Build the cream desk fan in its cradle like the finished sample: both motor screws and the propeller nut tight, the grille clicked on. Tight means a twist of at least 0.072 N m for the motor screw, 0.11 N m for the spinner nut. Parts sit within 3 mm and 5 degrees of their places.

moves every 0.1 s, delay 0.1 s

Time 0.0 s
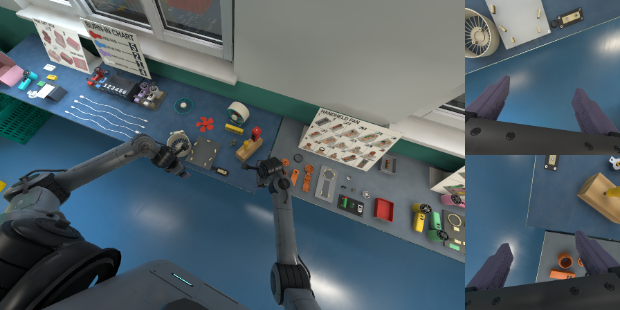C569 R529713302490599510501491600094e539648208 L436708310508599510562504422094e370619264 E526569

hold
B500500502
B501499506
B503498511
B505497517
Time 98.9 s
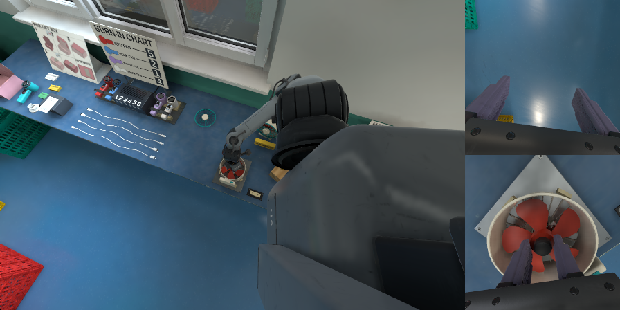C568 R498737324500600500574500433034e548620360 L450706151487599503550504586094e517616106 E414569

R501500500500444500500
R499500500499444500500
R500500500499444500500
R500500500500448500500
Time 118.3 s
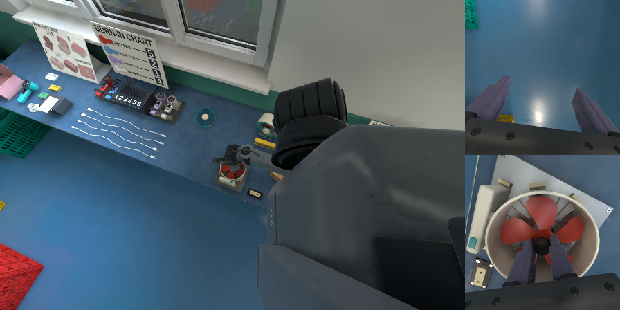C569 R500741321501600500477501597024e569645282 L450710148488599503551504586094e517620103 E414569

hold
R499500501500500500500
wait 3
R499500500500500500516
hold
hold
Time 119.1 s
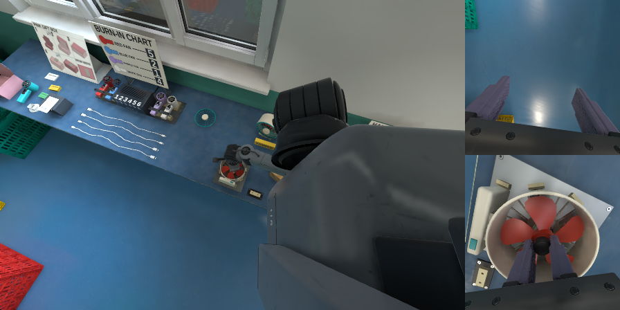C569 R500741321501600499477501597024e569645281 L450710148488599503551504586094e517620103 E414569

hold
R500500500
hold
hold
R500500500501501501500e505499507
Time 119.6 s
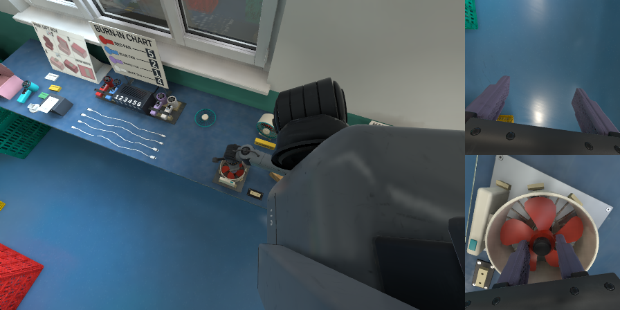C569 R500741321501600499477501597040e569645281 L450710148488599503551504586094e517620103 E414569

Re508498516
R501500501500500500500e507498520
Re505499521
R499494500e506498516
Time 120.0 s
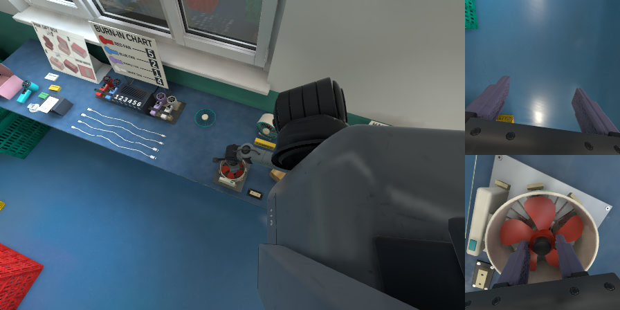C569 R500741321501600500478500598040e572644290 L450710148488599503551504586094e517620103 E414569

R500485500e505498504
R499473499e503498487
R499463499e498499472
R499461500e492500466
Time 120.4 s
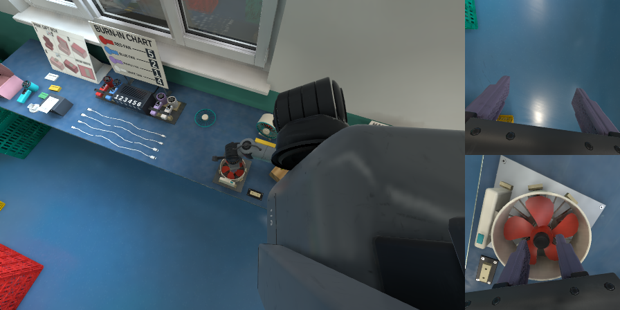C569 R500732321500600500478500598040e573643285 L450710148488599503551503586094e517620103 E414569

R500469500e489501472
R500484500
hold
R500499501
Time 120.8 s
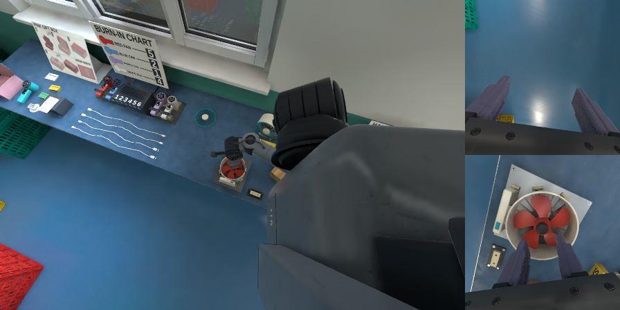C569 R500721321500600500478500598040e571643278 L450710148487599503551504586094e517620103 E414569

hold
hold
hold
R500500500500499500500
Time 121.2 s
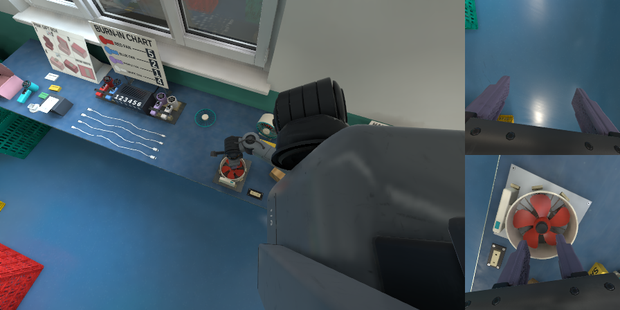C569 R500721321501600500478500598040e570643277 L450710148488599503551504586094e517620103 E414569

R500500501500497500500
R499500503501496500500
R499499505501494500500
R499499506501492500500e501500502
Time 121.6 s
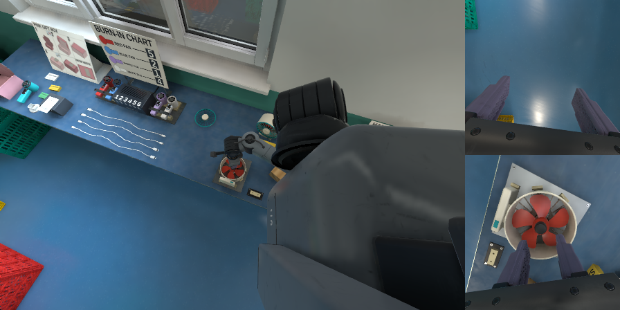C569 R499721323501600501472499596040e570644279 L450710148488599503551504586094e517620103 E414569

R499499506502490501500e503499502
R499499507502488501500e504499505
R499498509502486500500e502500507
R497497510502485500500e502500508
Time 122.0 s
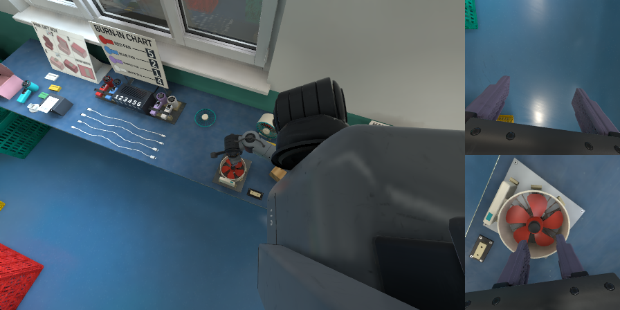C569 R499720326499600504455497589040e571643281 L450709148487599503551504586094e517619103 E414569

R497497510503483500500e503500508
R498498511503481500500e504500508
R498497512504480500500e504499509
R497496514504478500500e504499510
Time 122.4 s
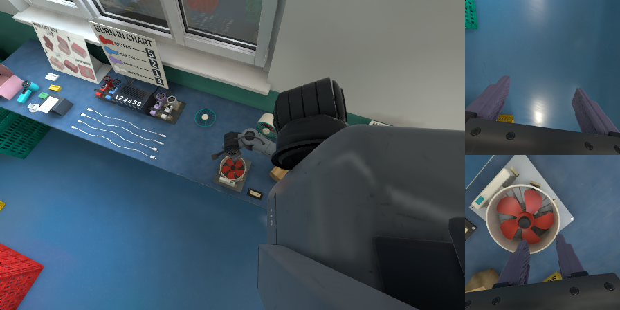C569 R498719331498600508432493573040e573643284 L450710148488599503551504586094e517620103 E414569

R496496514504477500500e503499511
R496496515505476499500e504499512
R496495515505474498500e504499512
R496494515505473498500e504498513
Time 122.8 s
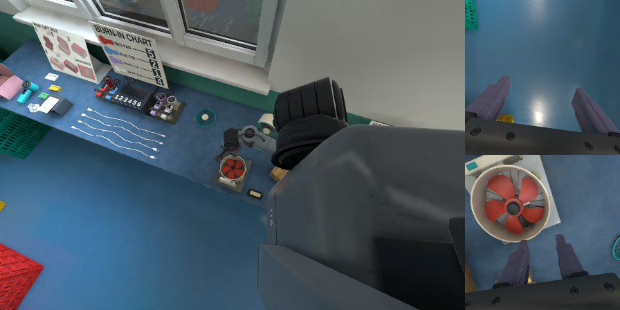C569 R496717337495599514410490542040e574643289 L450710148488599503551504586094e517620103 E414569

R495494516506472498500e504498514
R495494517507470497500e504498514
R495493517507469496500e504498513
R494493517507469496500e504497515
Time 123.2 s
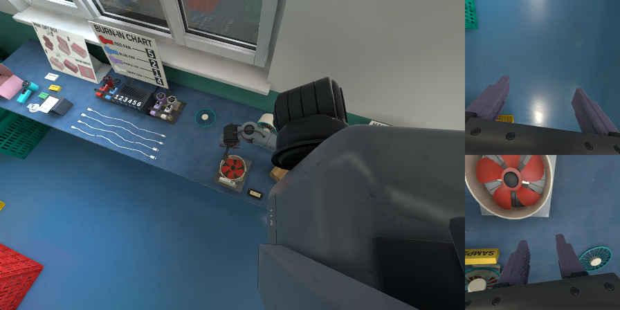C569 R494714344492598520400493497040e576642295 L450709148488599503551504586094e517619103 E414569

R493493517508468495500e504497516
R493492517508468495500e504496515
R493491516508467494500e504496515
R493490517509466493500e504496516
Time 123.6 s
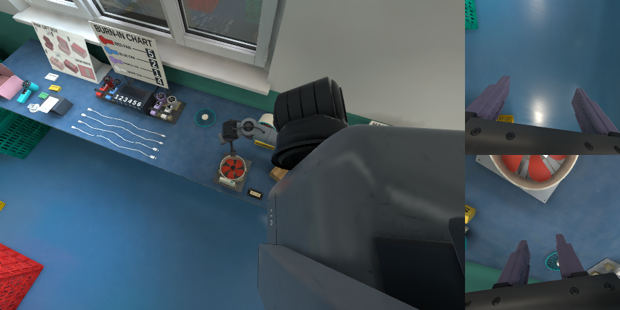C569 R491711352488596527414503450040e577641302 L450710148487599503551504586094e517619103 E414569

R493490517510466493500e504496516
R492490516510466492500e504495516
R492490515510466491500e503495516
R491490516511466491500e503494517
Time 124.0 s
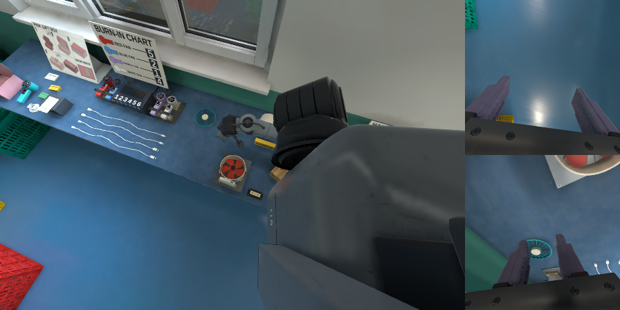C569 R487706359484593534452522415040e578639309 L450709148487599503551504586094e517619103 E414569

R491490515512467491500e503494516
R491489514512467490500e502494516
R492489513512467489500e502494516
R492489514512468489500e501494516
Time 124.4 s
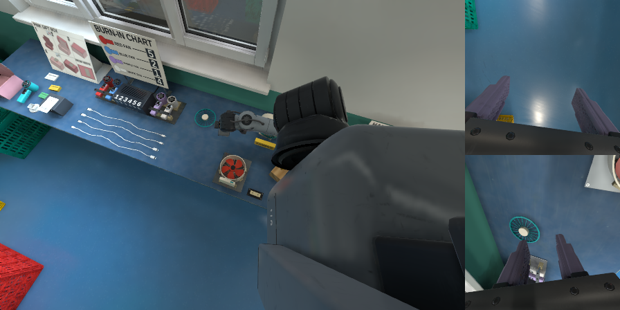C569 R483702365478589540503542409040e579636316 L450710148488599503551504586094e517620103 E414569

R491489513512469489500e501494515
R490488512513469488500e501493515
R491488511513470488500e501493515
R491489510513471488500e501493514
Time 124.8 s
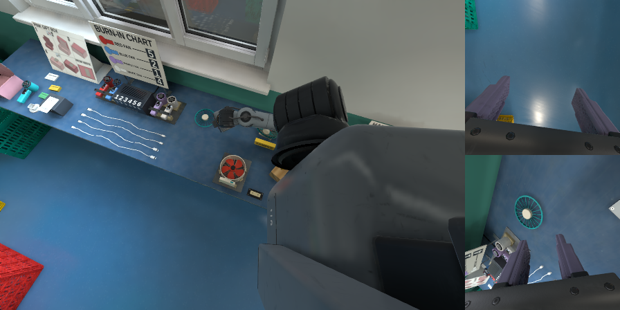C569 R479697371474585546550552431040e580634322 L450710148487599503551504586094e517620103 E414569

R491489510513471488500e501493513
R491489509513473488500e500493513
R492490508513474489500e500493513
R491490507512475489500e500494512
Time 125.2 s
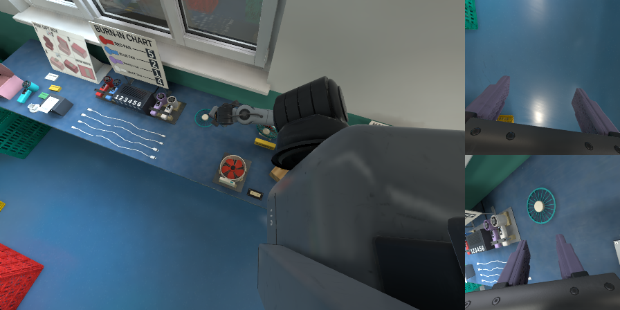C569 R475692375468581550581550470040e580631328 L450710148488599503551504586094e517620103 E414569

R492490507512477489500e499494512
R492491507512478489500e499494511
R493492506512479489500e499494510
R493492505511480490500e499494509
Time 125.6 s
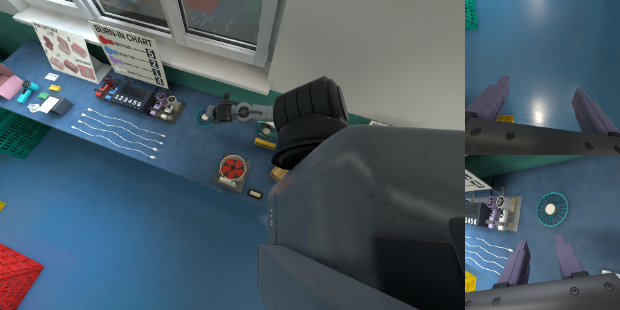C569 R472688378464577553593537508040e579628333 L450710148488599503551504586094e517619103 E414569

R493492504511482491500e500495509
R494492504510483491500e499495508
R495493503509485492500e499495507
R495494503509487493500e499496507
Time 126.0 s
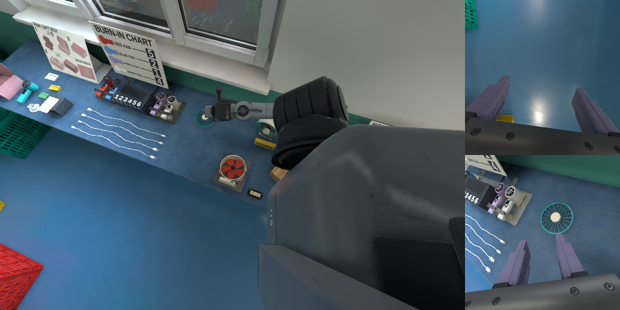C569 R469684380461574554591521537040e579626336 L450709148487599503551504586094e517619103 E414569

R495495503508488493500e499497506
R495494503507489494500e499497505
R496495502506490495500e499497504
R498497501505492495500e500497504
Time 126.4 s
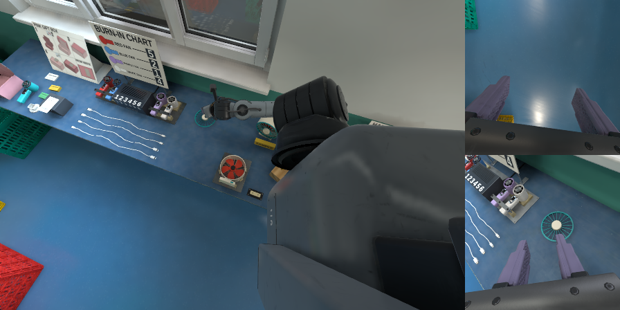C569 R467682381458572556584507554040e578625339 L450710148487599503551504586094e517620103 E414569

R498497501504494496500e499498503
R498498501504495497500
R498498501e500499502
R499499501501499499500e500502498
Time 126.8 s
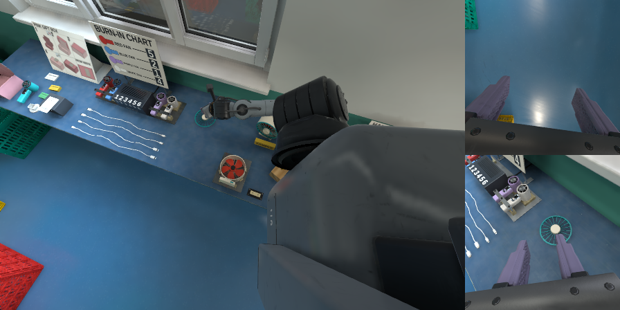C569 R466681381457571556580500560040e578623340 L450710148488599503551504586094e517620103 E414569

hold
hold
hold
R496505512502503502524
R490513524504506503500
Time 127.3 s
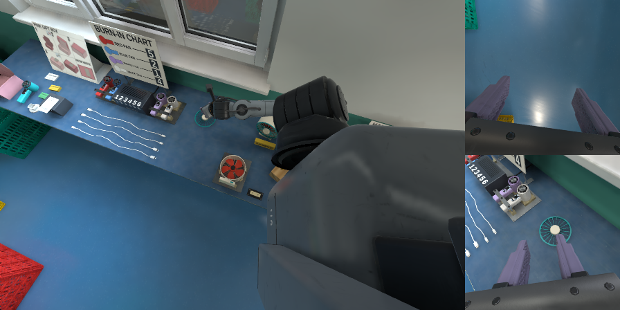C569 R466681382458571557580500560040e577624341 L450710148488599503551504586094e517620103 E414569

R485526535505508504500
R483538540506509504500e463517507
R483546542507509504500e456522501
R484547540507509504500e452524496
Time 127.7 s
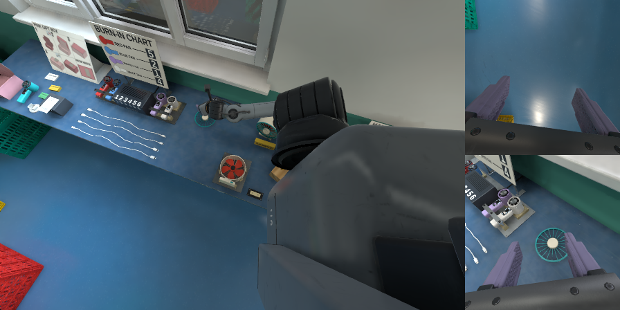C569 R460695398461563567587500550064e561631344 L450710148487599503551504586094e517620103 E414569

R486544537506509503500e450523492
R488539532505508502500e450520489
R491529523504507502500
R494519515503505502500
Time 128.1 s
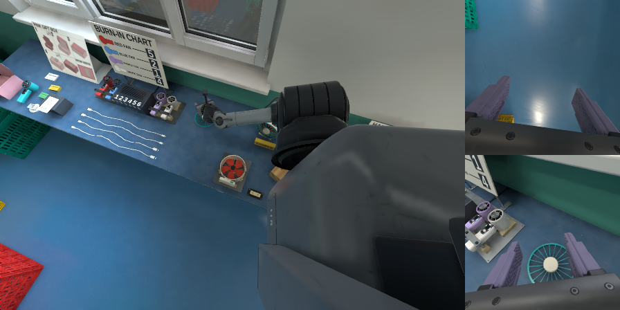C569 R454713413468555577592500538064e540639340 L450709148487599503551504586094e517619103 E414569

R497510507502502501500
hold
hold
hold
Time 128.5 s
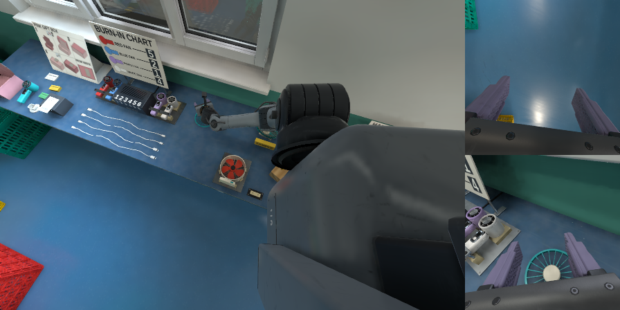C569 R453717416470553579594500535064e536640339 L450710148488599503551504586094e517620103 E414569

hold
R500504500e499505500 L500504500e500504500
R500512500e499512500 L500512500e500512500
R500519500e499518500 L500520500e500519500
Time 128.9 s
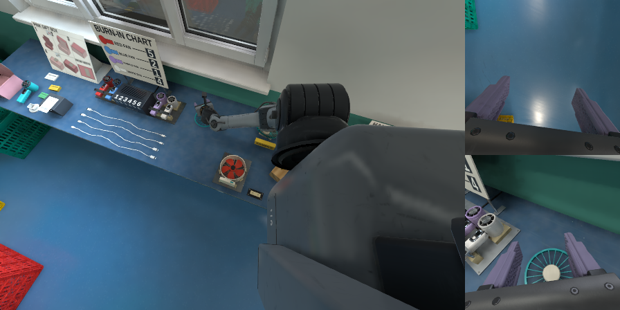C568 R451715419469553579593500536064e535639342 L450708151487599503550504586094e517618106 E414569

R500524500e497521499 L500525500e500522501
R500524500e497521499 L500524500e500521501
R500522500e498520499 L500521500e501520500
R500519500e500520500 L500518500e500519500
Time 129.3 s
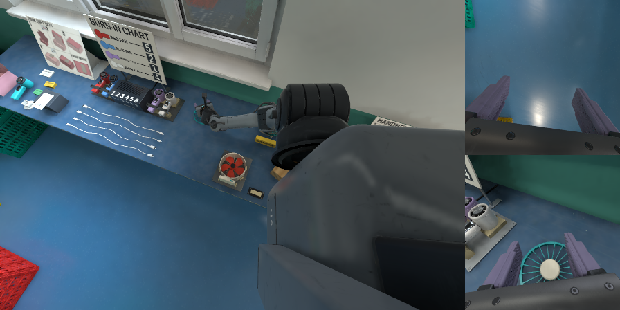C569 R450720418469553579593500536064e532642341 L448713150488599503550504586094e516621106 E414569

R500519500e500520500 L500519500e500520500
R500519500e501519501 L500518500e500519500
R500517500e502519501 L500517500e500519499
R500512500e505518502 L500513500e499517498
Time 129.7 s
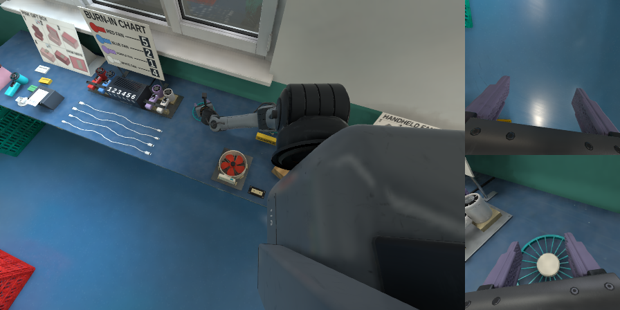C568 R454715417471553580594500534064e536638338 L449708149487599503552504586094e516617103 E414569

R500505500
hold
hold
L500501500
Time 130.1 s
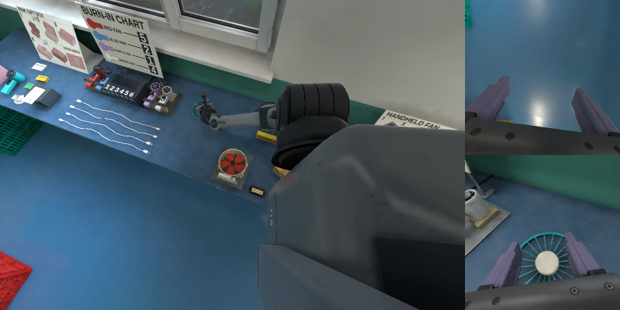C569 R451714418469553579593500536064e535638341 L451707150487599503550504586094e518617105 E414569

hold
R500504500
R500515500500501500500
R500526500
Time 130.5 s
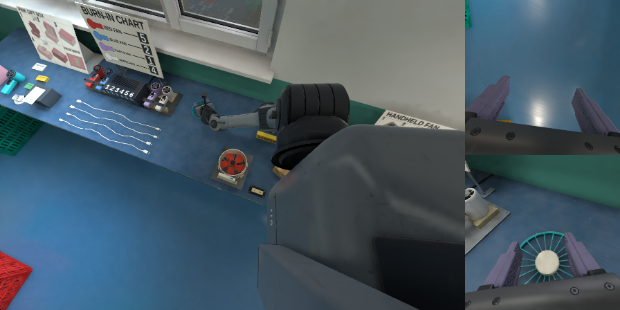C569 R451717418470553579594500535064e533639340 L451707150488599503550504586094e518617105 E414569

R500527500
R500521500
R500511500
hold
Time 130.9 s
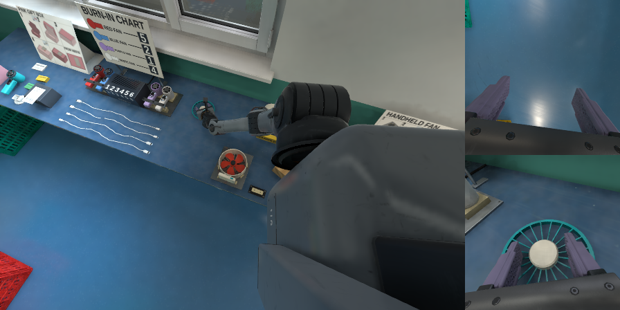C569 R451726418470553579594500535064e524640337 L451707150487599503550504586094e518617105 E414569

hold
R501500501500500499460
R500500501500500500460
R500500500500500500460
R500500500500501500460
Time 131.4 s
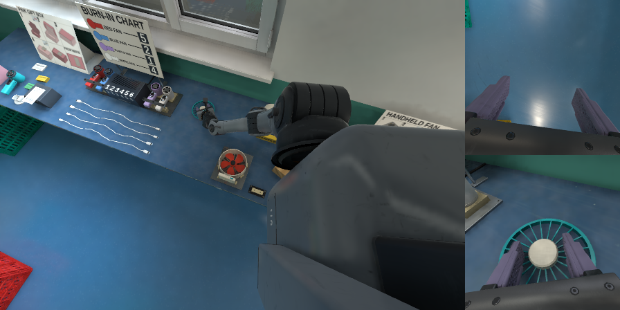C569 R451726418470553579594500535044e524640337 L451707150487599503550504586094e518617105 E414569

R500500500500500500460
R500500500500500500490
R500500500500500500490
R501495498500500500490
R503487494500499500500
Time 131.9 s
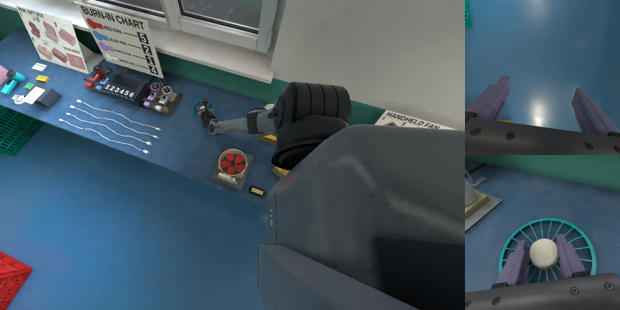C569 R451726418470553579594500535042e526640337 L451707150487599503550504586094e518617105 E414569

R509481483500496500500
R516478467500493500500
R522478455500491500500
R524479450500491500500e554489501
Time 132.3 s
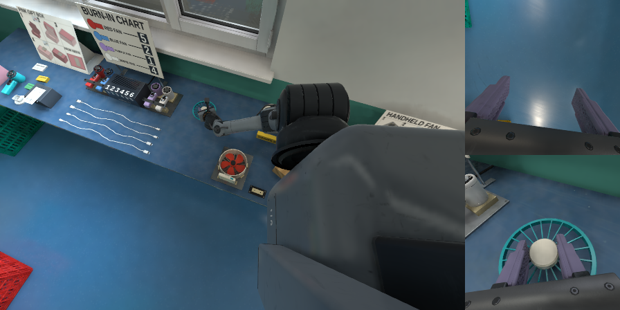C569 R457717407465553577591500542042e547637340 L451707150488599503550503586094e518617105 E414569

R525479449501492501500
R525481448501492501500
R526482448500492500500
R526483448500492500500
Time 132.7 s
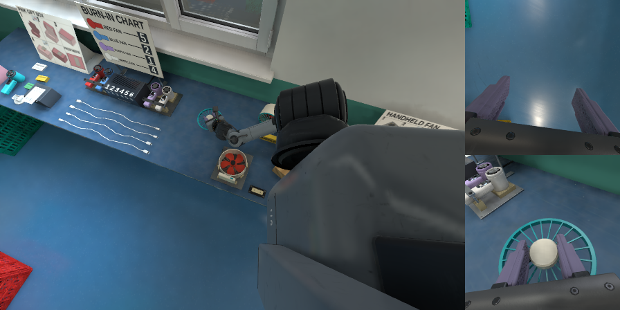C569 R468708385455553572585500553042e566630340 L451707150488599503550503586094e518617105 E414569

R525485447501492500500
R526486446501493500500
R526488446500493501500
R527490446500492501500
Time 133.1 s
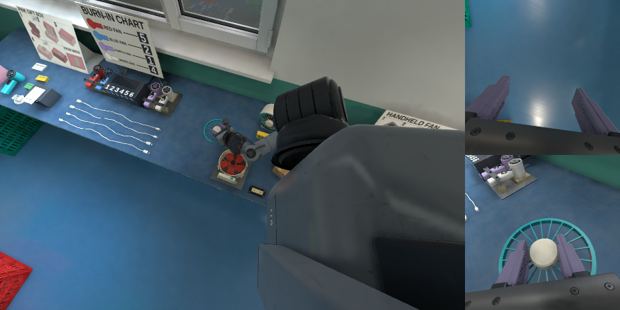C569 R479701361448553566578500562042e578625337 L451707150488599503550504586094e518617105 E414569

R527492446501492500500
R526495446501492500500
R524500449500492501500
R521504456500492501500
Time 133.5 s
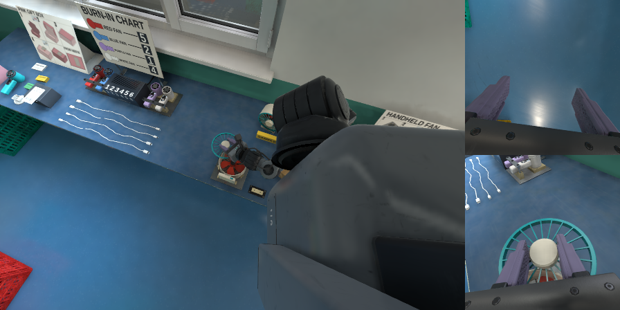C569 R491698338440553559570500571042e587623329 L451707150488599503550504586094e518617105 E414569

R516507467500493500500
R510508478500495500500
R505506488500497500500
R502503495
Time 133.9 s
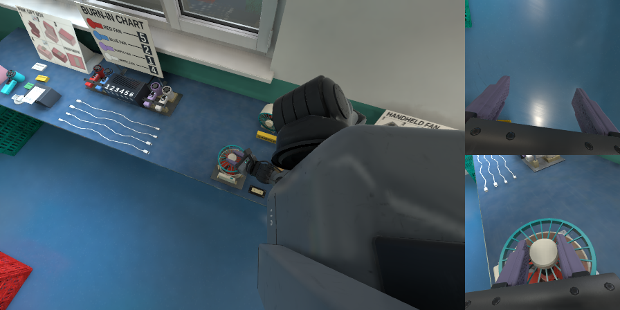C569 R497701325434553554564500577042e589622325 L451707150488599503550504586094e518617105 E414569

hold
hold
R500502501
R500504501
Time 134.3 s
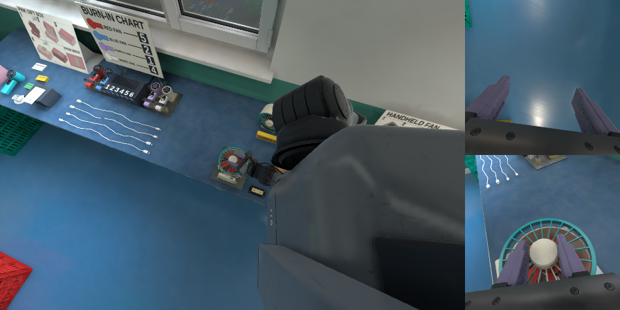C569 R498702324434553553563500578042e589622325 L451707150487599503550504586094e518617105 E414569

R500507500
R500510500
R500510500
R500508500
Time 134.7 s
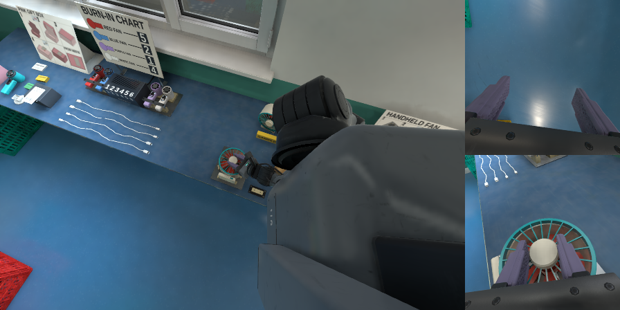C569 R498705324434553554563500578042e588624324 L451707150487599503550504586094e518617105 E414569

R500507500
R500507500
R500506500
R500506500
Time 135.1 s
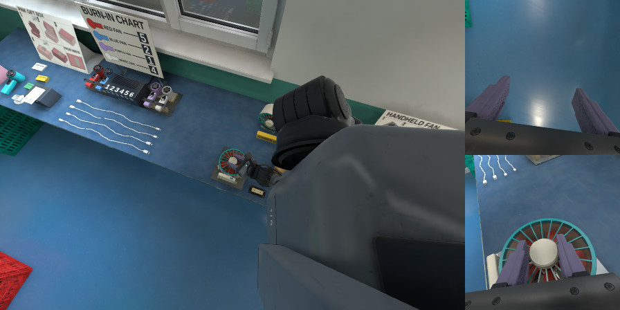C569 R498708324434552554563500577042e587625323 L451707150487599503550504586094e518617105 E414569

R500507500
R500509500
hold
R500508500
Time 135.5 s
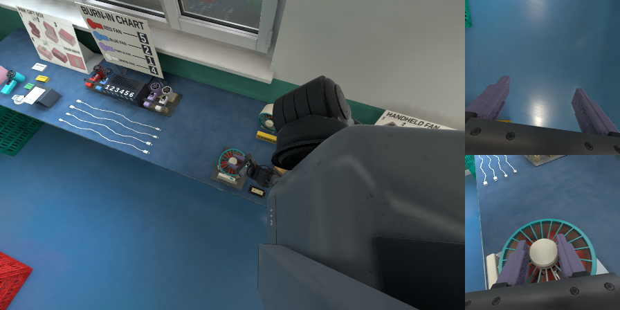C569 R498708324433551554563500577042e587626322 L451707150487599503550503586094e518617105 E414569

R500505500
R500501500
R500499500
R500498500
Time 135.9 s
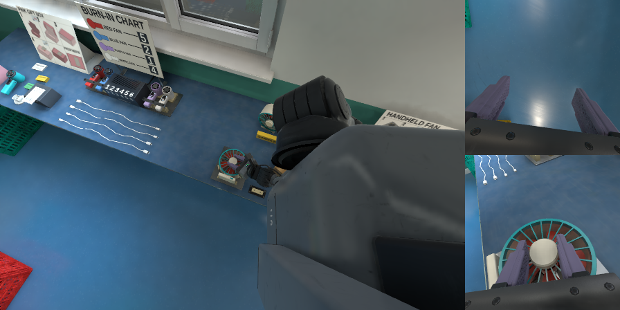C569 R497711324434553554563500578042e587628323 L451710150488599503550504586094e518620105 E414569

hold
hold
R500498500
hold
hold
